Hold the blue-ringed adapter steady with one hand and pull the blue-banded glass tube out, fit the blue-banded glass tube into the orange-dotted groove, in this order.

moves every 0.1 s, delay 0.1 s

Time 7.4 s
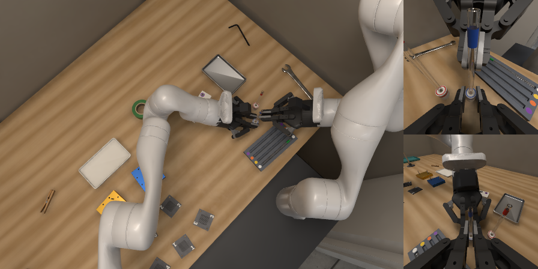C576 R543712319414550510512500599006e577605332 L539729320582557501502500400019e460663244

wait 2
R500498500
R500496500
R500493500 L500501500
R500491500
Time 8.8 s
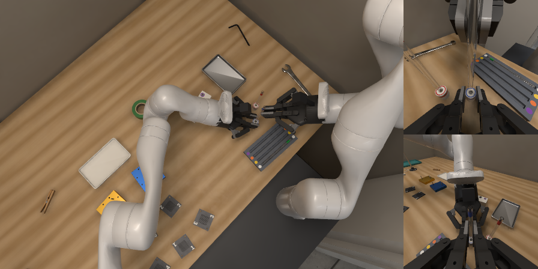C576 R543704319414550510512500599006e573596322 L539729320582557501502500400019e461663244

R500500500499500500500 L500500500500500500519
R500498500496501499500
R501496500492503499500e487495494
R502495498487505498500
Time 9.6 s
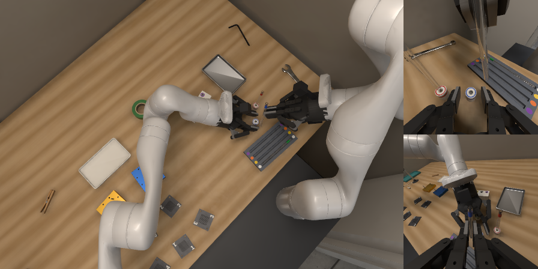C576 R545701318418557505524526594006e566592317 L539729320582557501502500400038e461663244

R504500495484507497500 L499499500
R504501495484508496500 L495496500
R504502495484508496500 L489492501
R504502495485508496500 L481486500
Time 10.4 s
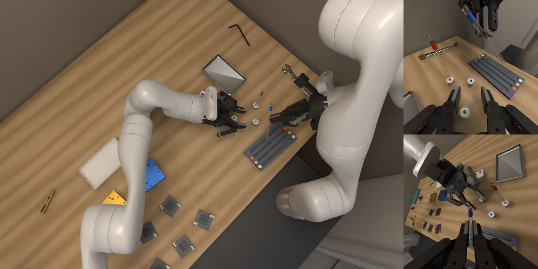C576 R548702314426567495550560563006e555592314 L526719320582557502502500400038e454656243

R504506495485509495500 L483482499500501500540
R504506495486509495500 L493491499499501500540
R503506496486510495500 L498498500499500500536
R503507497486510494500 L499501500500500500500
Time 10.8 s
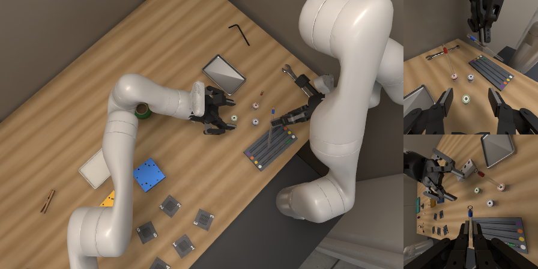C576 R550705312430571490563567540006e549594316 L520713320582557501502500400071e449652242

R503508497486510494500
R503507497487510494500
R502507497487510494500
R502508497487510494500
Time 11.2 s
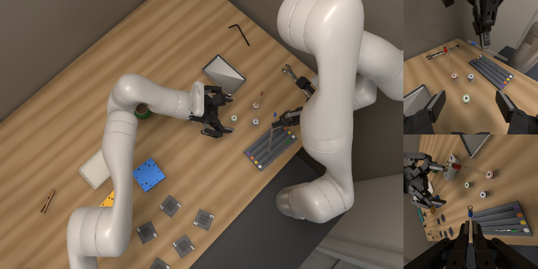C576 R551708310436575486574566515006e542599320 L520713320582557501502500400086e449652242

R502509497487510493500
R503508497488511493500e481518511
R502508497488511493500e482519512
R502509498488511493500
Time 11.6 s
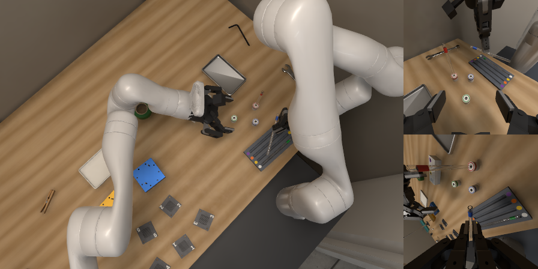C576 R552711309441579481581558490006e534606325 L520713320582557501501500400086e449652242

R502509498488511493500
R502508498489511492500
R501508498489512492500
R501509498489512492500
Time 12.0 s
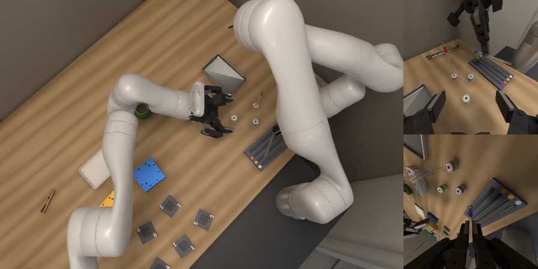C576 R553715308448582476583544466006e526614329 L520713320582557501501500400086e449652242

R501509498490512492500
R501508498490512492500
R501508498490512491500
R501508499490512491500
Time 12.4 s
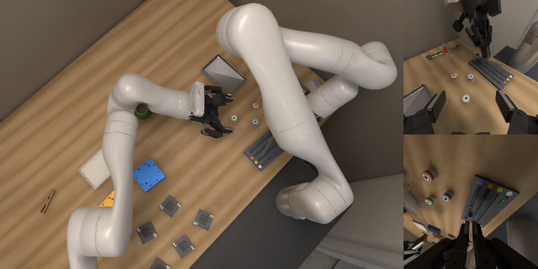C576 R554719307454584472579526445006e518623332 L520713320582557501502500400086e449652242

R501508499491512491500e485517502
R501508499492511492500e490507497
R501507499493510493500e490507497
R501507500495507495500
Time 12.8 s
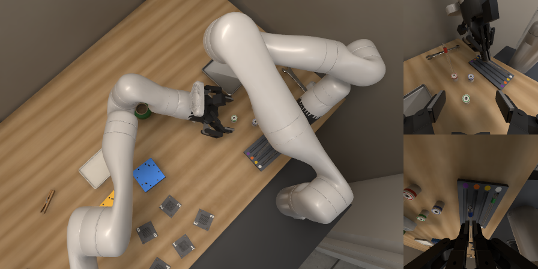C576 R554722307460586468570507429006e512631332 L520713320582557501501500400086e449652242

R500506500497504497500
R500504500
R500502500500501499500
hold
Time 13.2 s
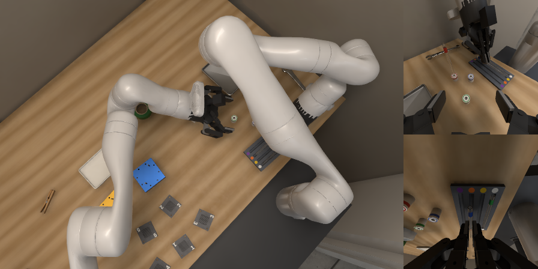C576 R554725307462586467566501425006e509635333 L520713320582557501502500400086e449652242

hold
hold
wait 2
R500505500
R500510499499500500500
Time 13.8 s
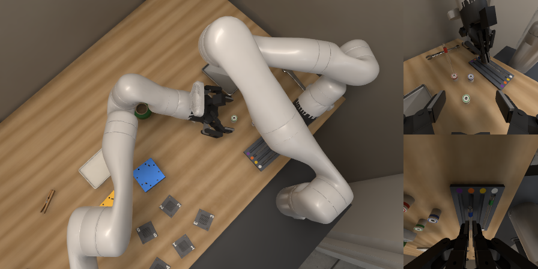C576 R554725307462587468566501425006e509635333 L520713320582557501501500400086e449652242

R500511499
R500508500
R500505500
R500503500
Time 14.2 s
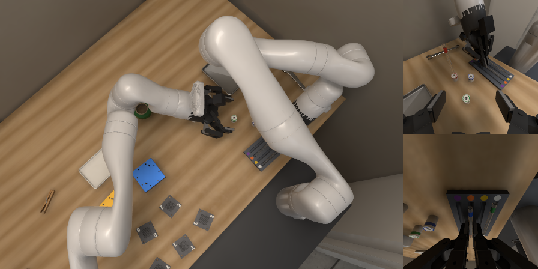C576 R554729307462586466566500425006e509639335 L520713320582557501502500400086e449652242

hold
hold
hold
R500500500500499500510
R500500500500499500508
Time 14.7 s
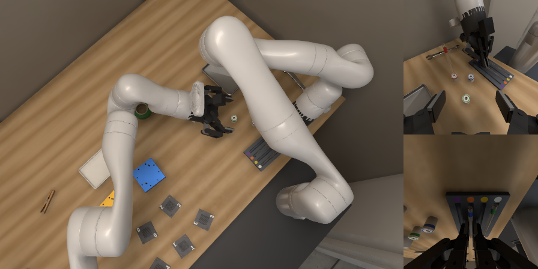C576 R554730307462586467566500425006e509640335 L520713320582557501501500400086e449652242

hold
hold
hold
hold
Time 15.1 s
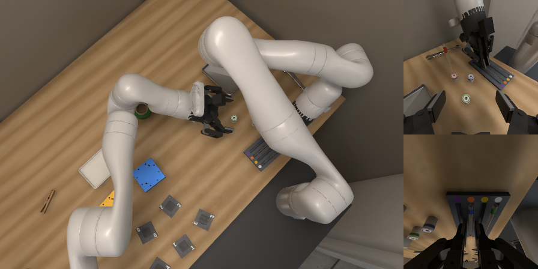C576 R554730307462586466567500425014e509640335 L520713320582557501501500400086e449652242

R500498500
R499494500
R498486500500500500526
R496478500
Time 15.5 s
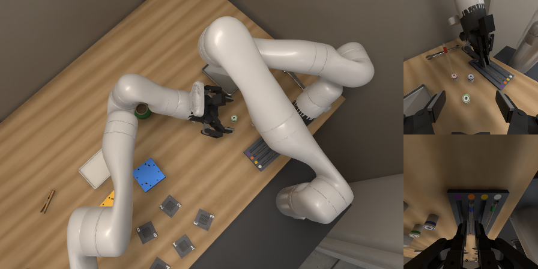C576 R554728307462586466567500425014e509638334 L520713320582557501501500400086e449652242

R492472501
R488467501
R486468501
R486474501
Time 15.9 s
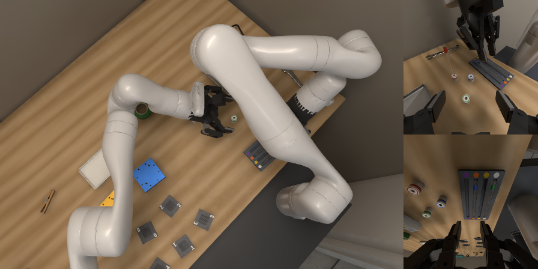C576 R550715307462587467566500425040e505629325 L520713320582557501501500400086e449652242

R490483501
R495493500
hold
R500500500
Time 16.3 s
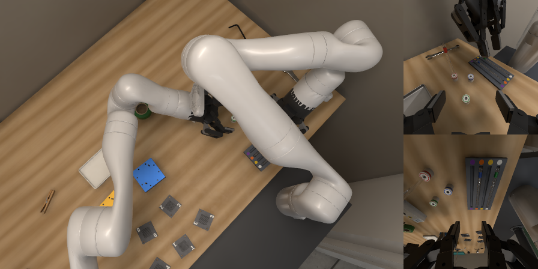C576 R547709307463586466567500425040e501625317 L520713320582557501501500400086e449652242

hold
hold
hold
hold
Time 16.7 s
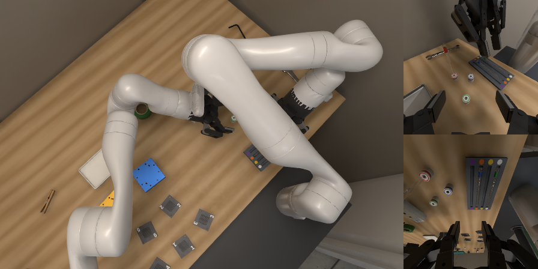C576 R547708307462586466567500425040e501625318 L520713320582557501501500400086e449652242

hold
hold
hold
hold
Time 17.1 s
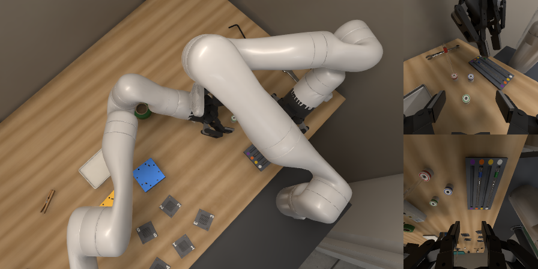C576 R547708307462586466567500425040e501625318 L520713320582557501501500400086e449652242

hold
